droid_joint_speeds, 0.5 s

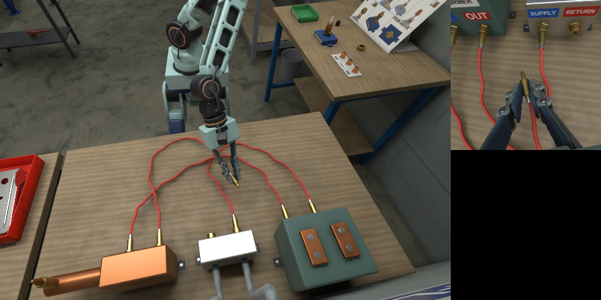R joints -59 40 -60 119 -90 -39 -86, 569 140 965, 46 22 -86, 42 -91 -1, 15. Torso joints 376. Base. Camera 907 104 1592, -57 3 -82, 7 100 -2

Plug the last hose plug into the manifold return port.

[0.37, 0.30, 0.05, -0.35, -0.01, 0.02, 0.47, 1.00, 0.000, 0.000, 0.000, 0.000]
